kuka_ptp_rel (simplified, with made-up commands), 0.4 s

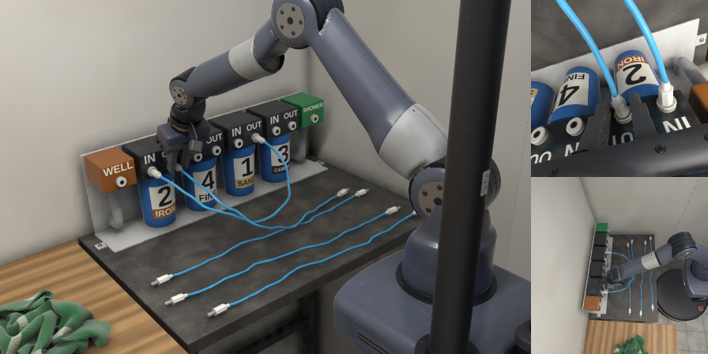R joints -14 54 62 -9 41 19, 704 132 974, 42 -1 -91, 1 100 0, 26. Torso joints 554. Base. Camera -456 759 1557, 72 -54 -43, -62 -79 -4

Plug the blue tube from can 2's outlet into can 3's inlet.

PTP_REL {A1 -0.12, A2 -1.01, A3 0.39, A4 -0.27, A5 0.78, A6 0.68}
GRIP(29.2)
SET_base({forward -0.3, left -0.1, turn_left 0.02})
